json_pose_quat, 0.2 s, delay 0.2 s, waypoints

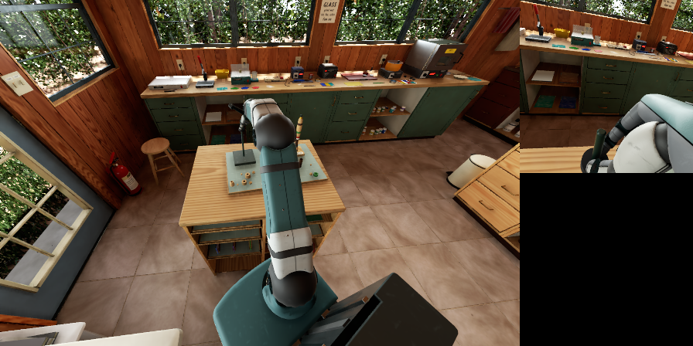R 751 -262 238, 43 27 -86, 54 -84 1, 1, tips 17 35 124, 16 58 125, 6 44 74. Base. Camera 6 128 724, 58 -39 -71, -56 -83 0
{"arm": {"position": [0.751, -0.262, 0.238], "rotation": [0.071, -0.925, -0.275, -0.251], "gripper": 0.001, "thumb": [0.017, 0.035, 0.124], "index": [0.016, 0.058, 0.125], "middle": [0.006, 0.044, 0.074]}, "base": [0.000, 0.000, 0.000]}

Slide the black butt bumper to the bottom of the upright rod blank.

{"arm": {"position": [0.751, -0.261, 0.152], "rotation": [0.075, -0.925, -0.276, -0.249], "gripper": 0.007, "thumb": [0.014, 0.032, 0.125], "index": [0.015, 0.062, 0.126], "middle": [0.006, 0.043, 0.074]}, "base": [0.000, 0.000, -0.001]}
